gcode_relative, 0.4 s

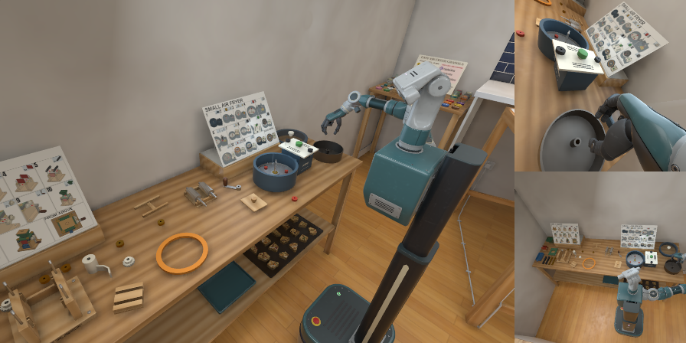R 554 -437 159, -1 2 -100, 70 71 1, 38, tips 15 20 124, 24 73 125, 6 74 126, -10 40 67, -21 39 60. Base. Camera -130 884 815, 57 -61 -55, -71 -71 5

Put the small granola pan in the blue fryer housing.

G91 G1 X-0.7 Y-8.1 Z-56.6 A-0.8 B-0.6 C3.3 S38.3
